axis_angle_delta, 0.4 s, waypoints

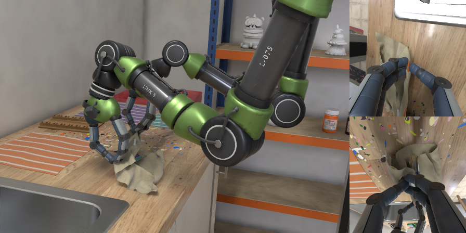R 500 -51 993, 2 38 -93, -100 0 -3, 0, tips 0 -6 144, 12 4 147, -12 -2 145. L 486 117 971, -37 12 -92, 93 12 -36, 0, tips 0 10 145, 12 -7 147, -12 -7 148. Base. Camera 86 950 1330, 28 -92 -27, -95 -30 5

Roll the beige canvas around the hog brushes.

right position: 0.0 -0.1 0.0; rotation: -0.99 0.05 -0.12 0.1; thumb: 0.0 2.0 -1.1; index: 0.0 -1.9 -1.0; middle: 0.0 -1.4 -0.8
left position: 0.0 0.1 0.0; rotation: 0.73 0.46 0.51 0.1; thumb: 0.0 -1.0 -0.4; index: 0.0 0.8 -0.4; middle: 0.0 1.0 -0.4
